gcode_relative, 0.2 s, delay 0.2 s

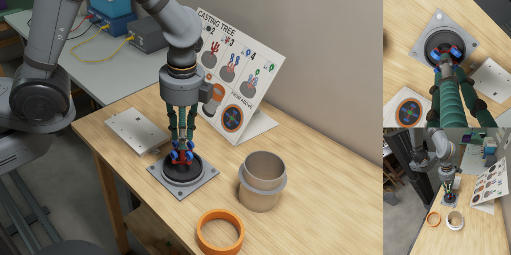R 404 -260 990, -1 0 -100, -99 17 1, 28. Base. Camera 6 -742 1575, 50 56 -66, 75 -66 1

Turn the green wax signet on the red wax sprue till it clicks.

G91 G1 X-0.3 Y0.2 Z-0.8
